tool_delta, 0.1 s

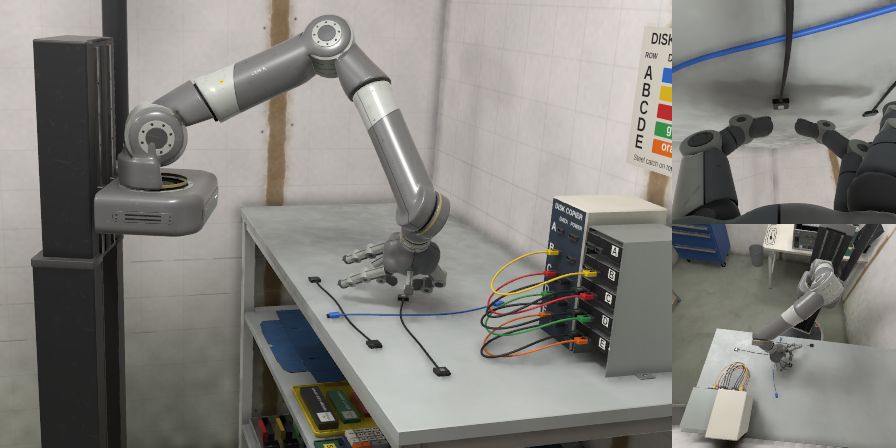R 169 578 1691, -3 75 66, -99 -12 9, 26, tips 0 -26 158, 30 124 157, 0 24 160, -30 125 157. Base. Camera 613, 1 26 97, 100 -5 0

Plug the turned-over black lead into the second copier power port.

R509498511500500500501t500499500m500500500r500499500 B500500500
